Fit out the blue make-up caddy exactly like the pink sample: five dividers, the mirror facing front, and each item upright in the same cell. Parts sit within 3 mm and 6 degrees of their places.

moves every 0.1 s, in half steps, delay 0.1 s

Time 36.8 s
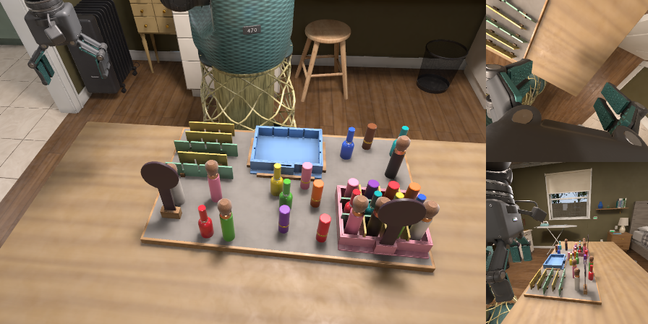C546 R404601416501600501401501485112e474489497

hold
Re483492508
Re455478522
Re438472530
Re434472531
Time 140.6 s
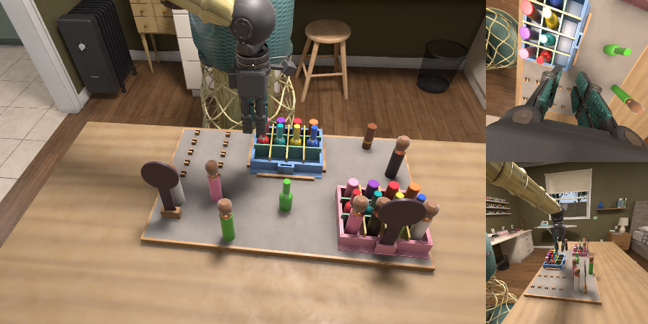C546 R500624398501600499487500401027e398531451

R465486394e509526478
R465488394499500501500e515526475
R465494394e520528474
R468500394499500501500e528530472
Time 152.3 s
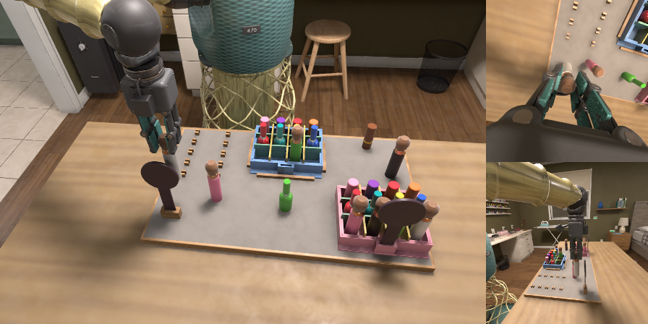C546 R456611377500600500599500484026e366552457

R556458517500530500500e536466494
R571478522500538500500e543468488
R591488528500550500500e556464484
R606484533500558500500e569456483
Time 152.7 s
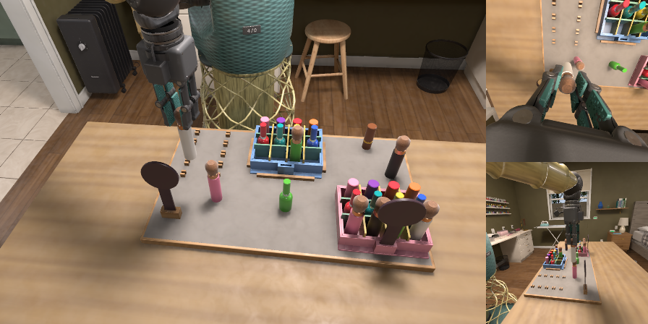C546 R471600382500600500591500458026e378541455

R613482535500560500500e577452484
R616484535500562500500e583452487
R614484536500564500500e587452491
R613484535499562499500e588452495
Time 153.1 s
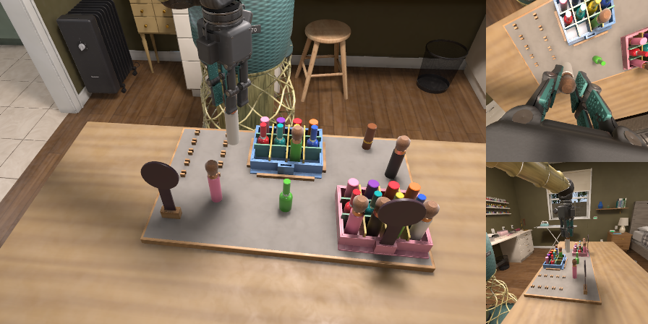C546 R496597389499600500562500421026e396530452

R613482535499562499500e592452500
R610482535500562497500e593456504
R599486531501556499500e585462507
R584490526499548499500e576468506
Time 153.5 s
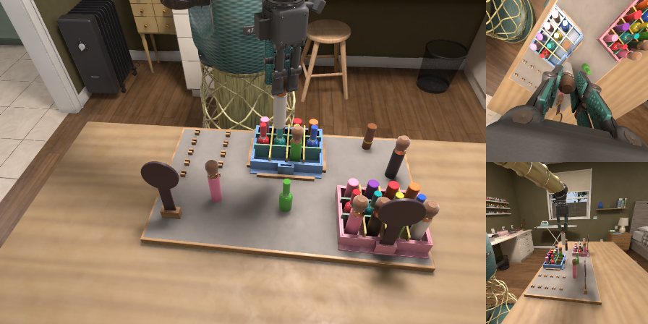C546 R517593396499600500524500403026e412523453

R564506520499538499500
R549528515501528499500
R534564510501520499500
R524594505499512499500e524522478
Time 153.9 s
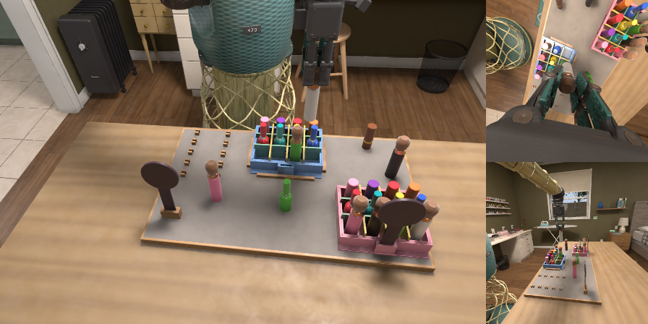C546 R534597402500600500492500400026e428518453

R513602505499506499500e514532474
R504588502500504500500e511528476
R501564501e508522482
R501538501
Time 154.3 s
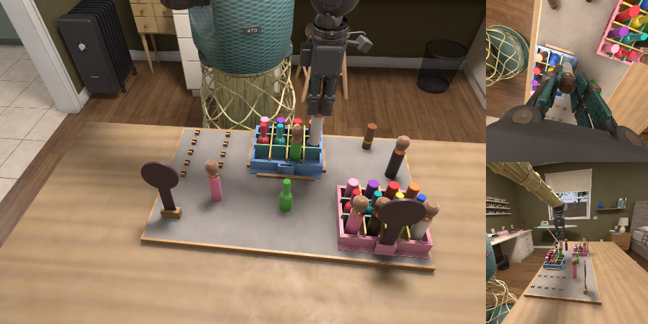C546 R536616402500600500487500401026e431523448

R500518503
hold
R500498500
hold
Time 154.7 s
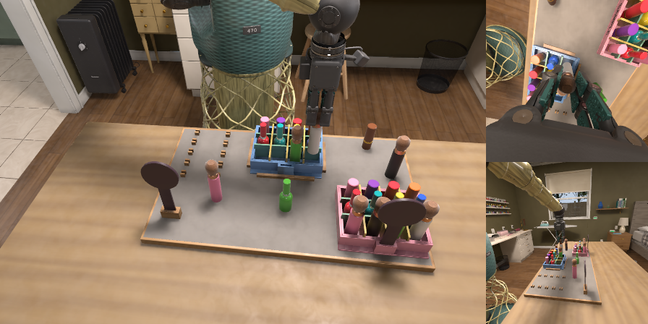C546 R536621402500600500487500401026e431525447

hold
hold
R500500500
R497500500
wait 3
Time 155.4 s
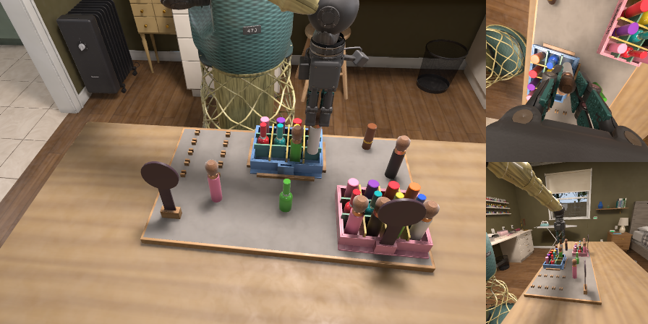C546 R536621402500600500487500401026e431525447

R503512500
R503528500
R501546501499500499500
R500556500e504522483
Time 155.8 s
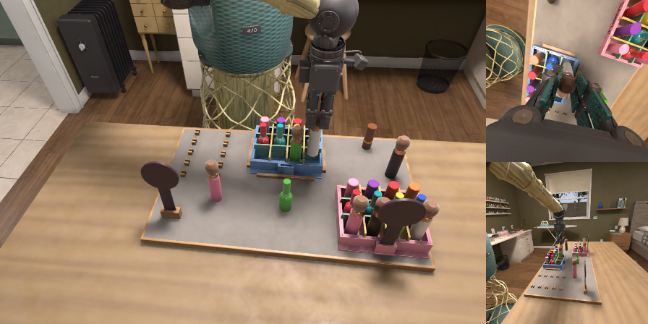C546 R536624402500600500487500401026e432526446

R500546500
R500528500
R500510503
R500502503
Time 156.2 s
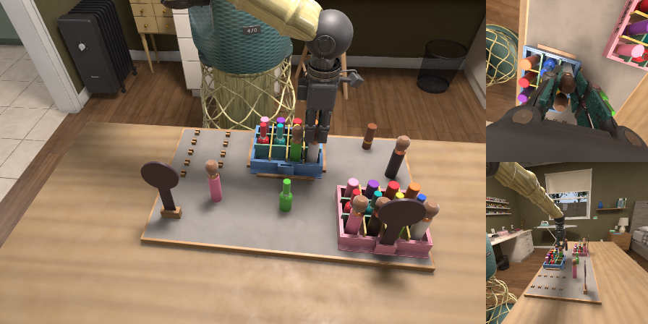C546 R536634402500600499487499401026e433529444

hold
hold
R500502500501500501514
hold
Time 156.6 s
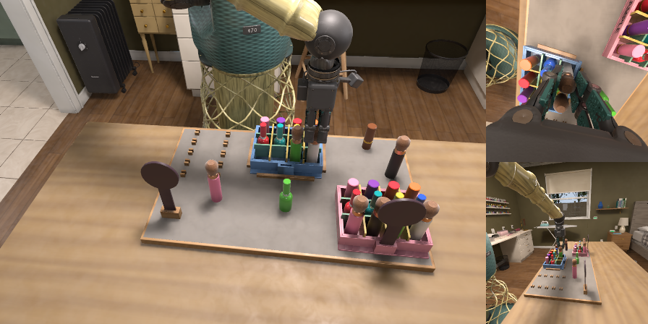C546 R536634402500600499487499401026e433529444

hold
hold
R500492500
R500478500
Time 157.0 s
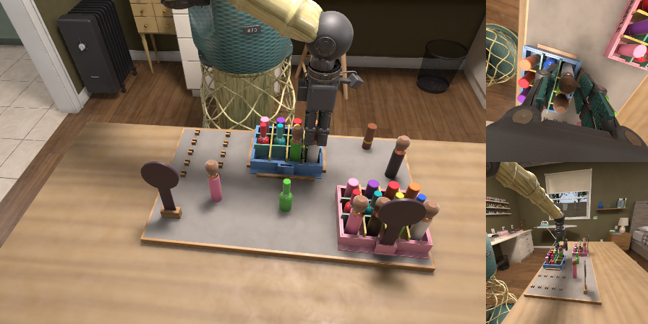C546 R536634402500600499487499401040e433529444

R503458500
R510440499e497484511
R536436494
R571448486
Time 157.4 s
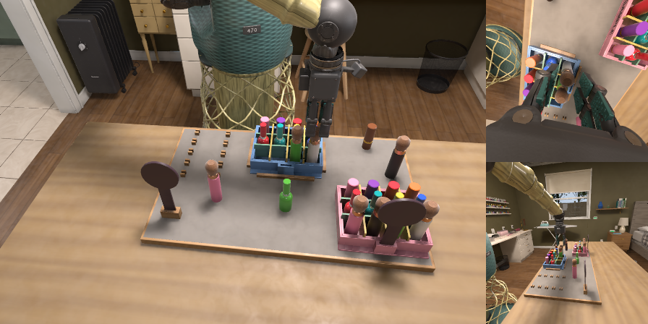C546 R538624402500600499487499401040e434526446

R600466482
R617482480e604522489
R621496478e611536485
R621508478e615542489
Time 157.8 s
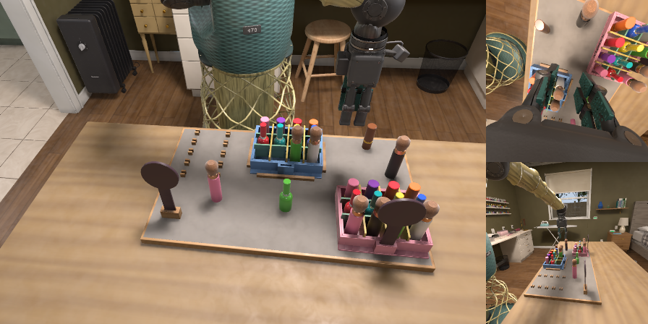C546 R560617398499600500487500401040e457530444

R611518479e608544493
R593530483
R560536488499500499500
R526534495
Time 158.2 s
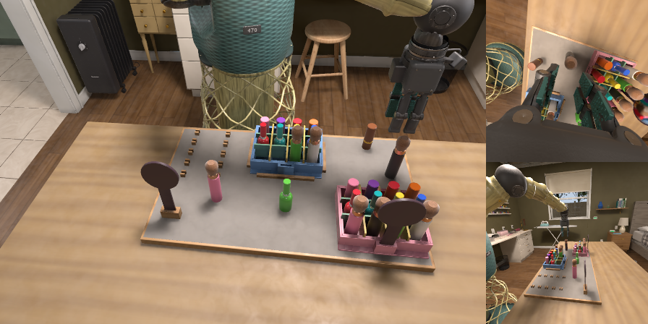C546 R582622394499600500487500401040e477539443

R504524499
R497512500
hold
hold
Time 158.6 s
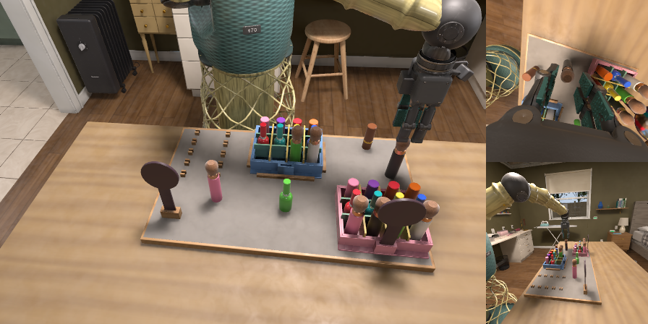C546 R584626394500600500487500401040e478541443

hold
R500508500
R500518500
R500532500
R500540500
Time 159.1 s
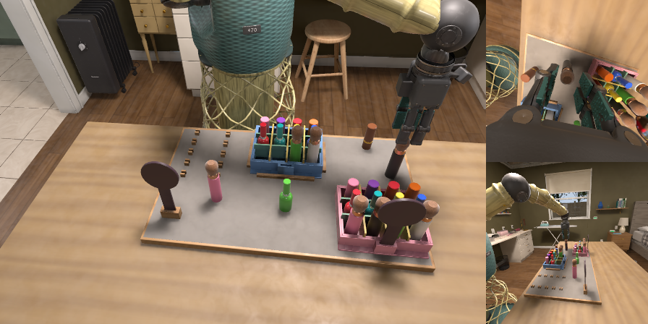C546 R584628394500600500487500401040e478541442

R501534501e499520490
R500522500e498516491
R499510501e499506496
Re499500499
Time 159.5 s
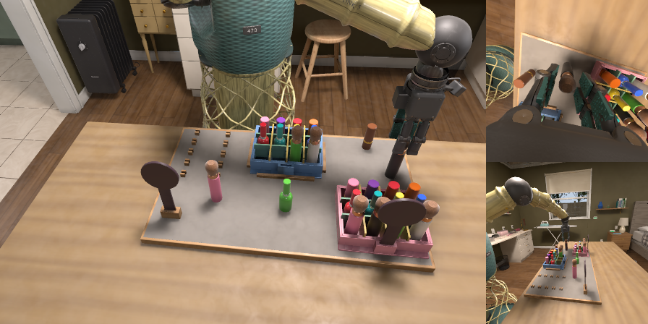C546 R584635394500600500487500401040e478545441

hold
hold
R500500500500500500483
hold
hold
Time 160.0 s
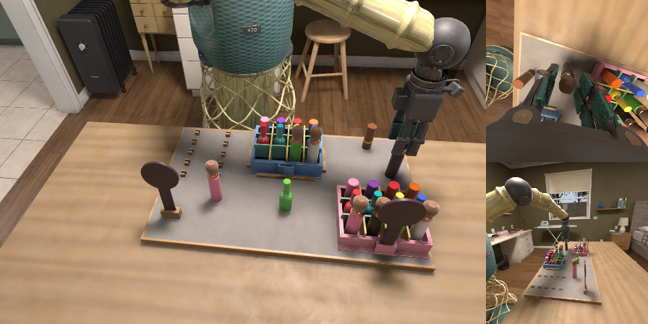C546 R584636394500600500487500401040e478545440

hold
R500498500
R500486500
R500468500500500500497
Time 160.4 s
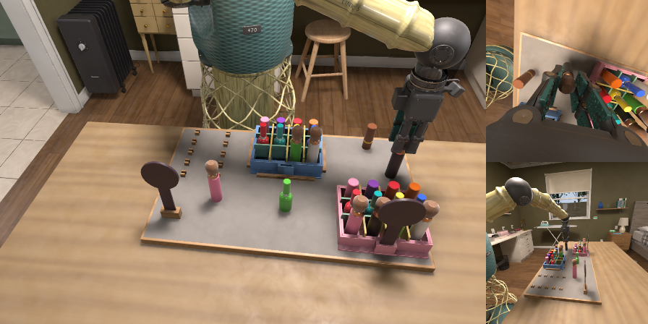C546 R584635394500600500487500401026e478544441

R496442501
R489420502
R474410505e468458516
R456416508
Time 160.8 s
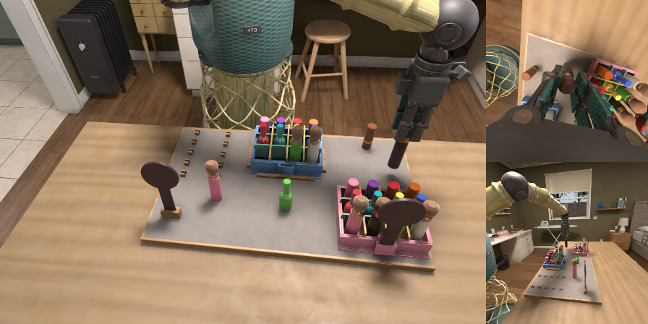C546 R582621394500600500487500401026e474537444

R432434511
R412450516
R397458518e396458511
R392458518e392464512
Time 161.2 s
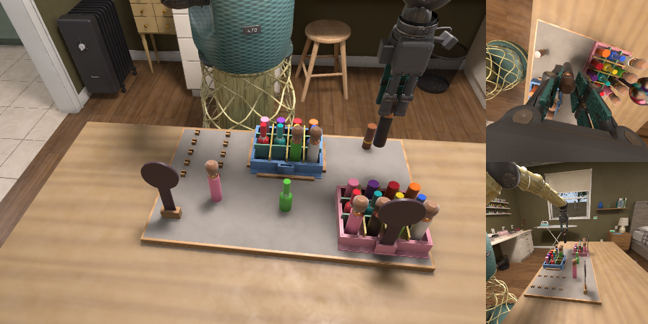C546 R566608397500600499487499401026e455526447

R389456518e390464519
R389456521e393466525
R389456521e394472529
R392458518e399476532
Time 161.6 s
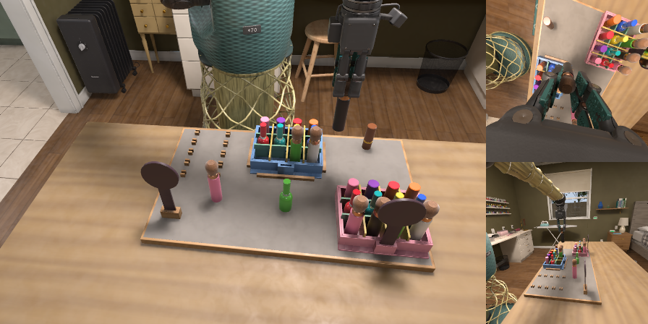C546 R545599400500600499487499401026e437520451

R405462514e411482530
R422474512e428490525
R440502509
R456534508
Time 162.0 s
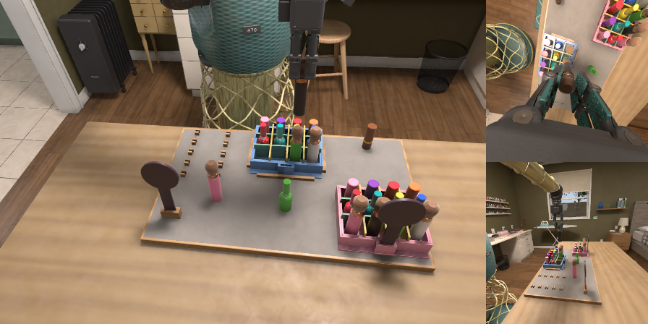C546 R523591404501600499487499401026e417516457

R471572504
R481598503e484530477
R487602501e493536471
R494592500e501530475
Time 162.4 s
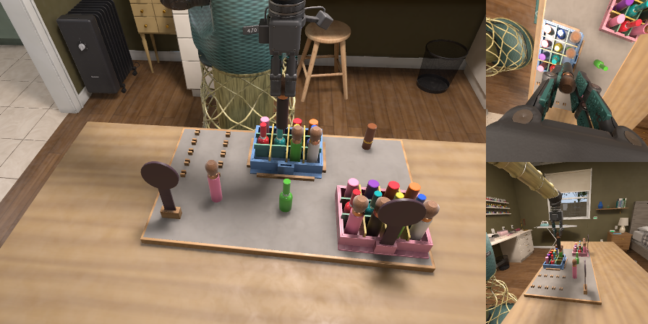C546 R516605405500600500488500401026e411519456

R499564501e505520482
R501538501
R501516501
hold
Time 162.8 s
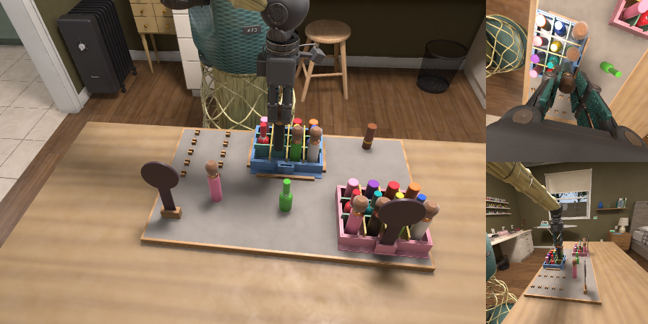C546 R515621405500600500487500401026e411524451

hold
hold
R500512500501500499500
R500526500
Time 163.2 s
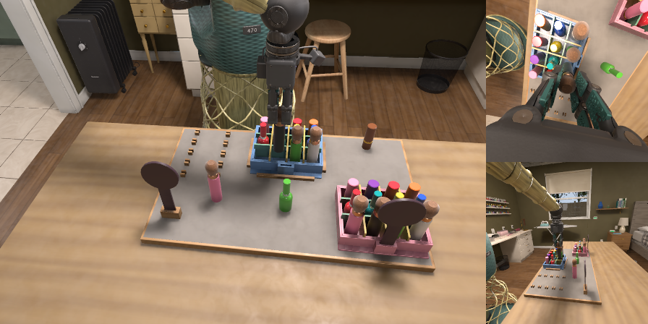C546 R515621405500600500487500401026e411524451

R500546500
R501556501e507524480
R501546501
R500528500
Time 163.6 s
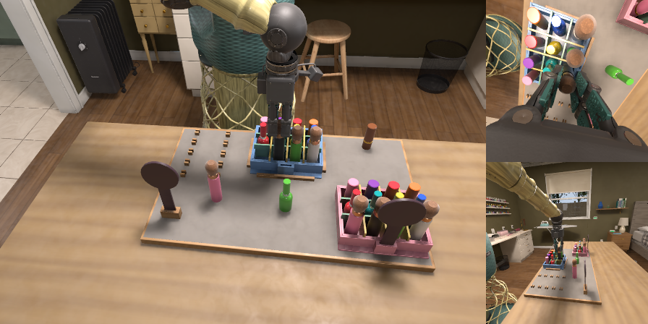C546 R515633405500600501487501401026e412529447

R500512500500500500500
hold
hold
R499502501500500500514
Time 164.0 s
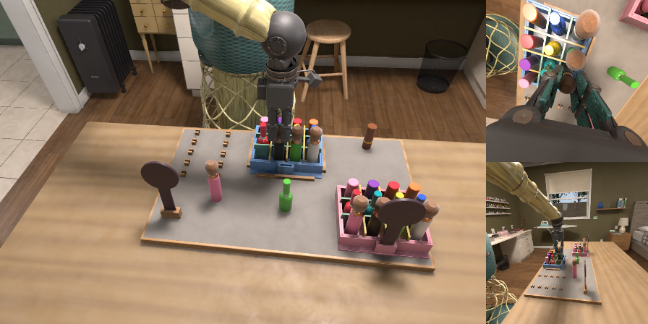C546 R515634405500600501487501401026e413529447

hold
hold
hold
R501492501
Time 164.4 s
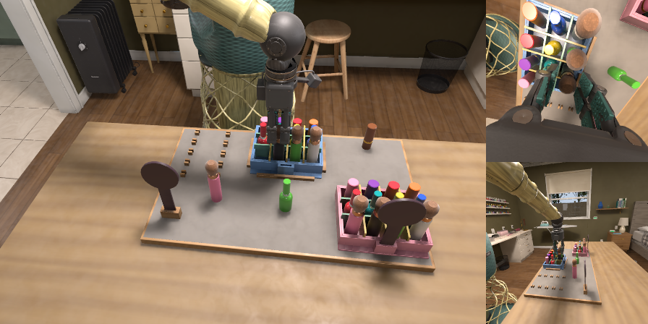C546 R515634405500600501487501401040e413530447

R501478501
R499460499
R493440495
R474436483e471488519
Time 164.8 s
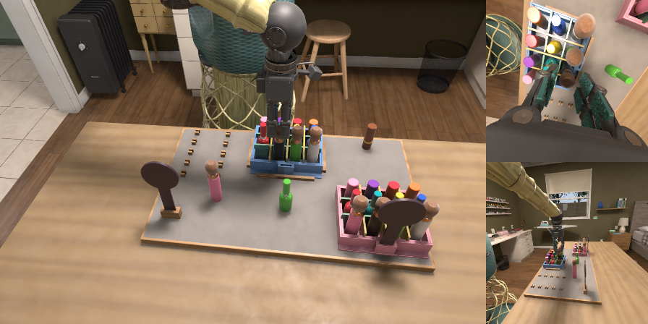C546 R514626404500600500487501401040e411526450

R446446462e453500516
R420464446e443510512
R407482436e439518510
R404494433e440524509
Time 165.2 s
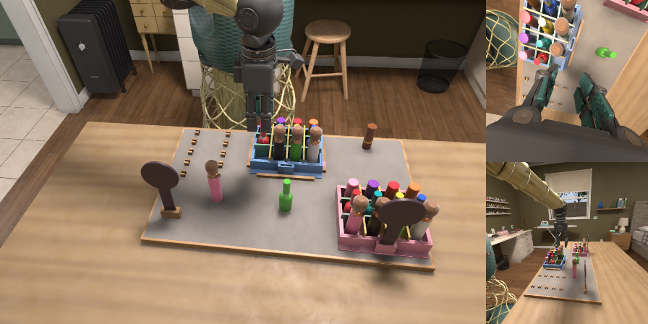C546 R499617393501600501487501401040e399528453

R402504435e446528506
R411518438499500501500e453528502
R429530452e465528497
R455536468
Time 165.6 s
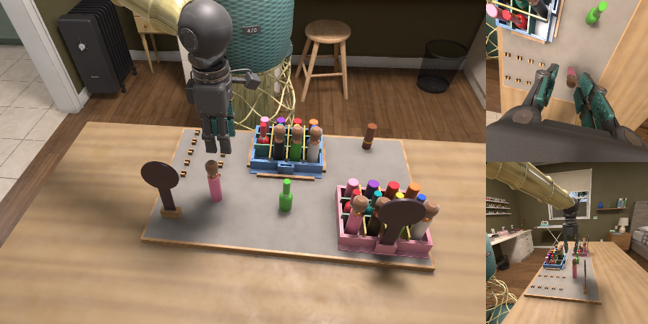C546 R481620381501600501487501401040e390533454

R481534488
R496522498
R503508500
hold
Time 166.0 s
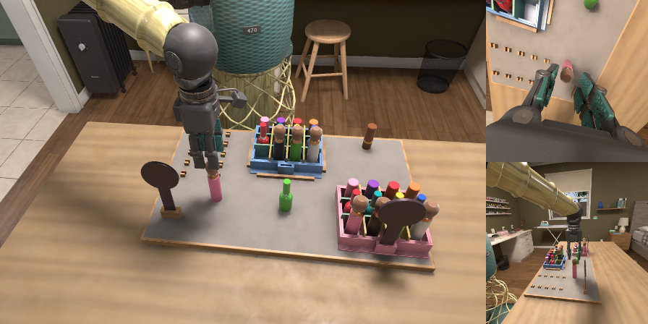C546 R477626378500600500487500401040e387536452

R501500501
hold
R500504500
R500512500499500501500
R500524500
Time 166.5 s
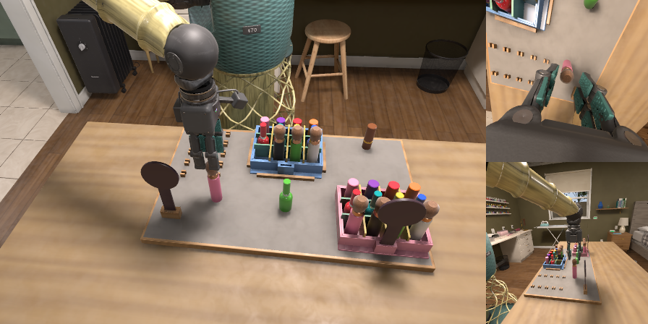C546 R477627378500600500487500401040e388537452

R501536501
R501538501e500518489
R501528501e498516491
R500516500
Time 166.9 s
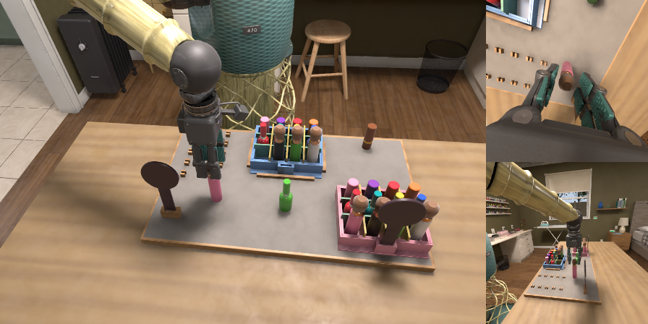C546 R477635378500600500487500401040e388539450

hold
hold
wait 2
R501500501500500500483
hold
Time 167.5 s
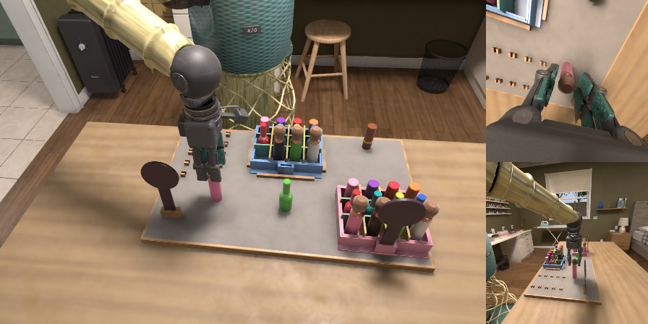C546 R477636378500600500487500401040e388540450

hold
hold
R501494501
R503482503500500500496
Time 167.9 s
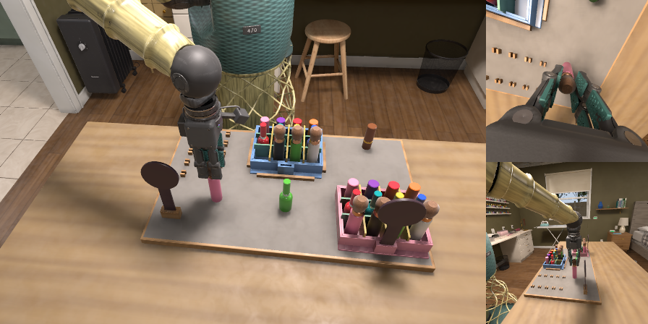C546 R477636378500600500487500401026e388540450

R516470515
R537460534
R554456553e518468511
R569454567e525464512
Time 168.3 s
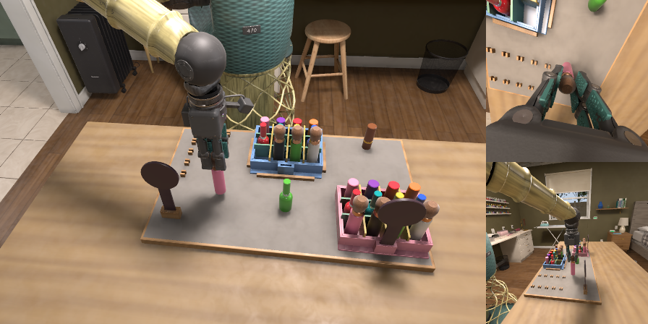C546 R482629383500600499487499401026e390534452

R576458574e534464510
R577462576e536464510
R569472567
R556484555
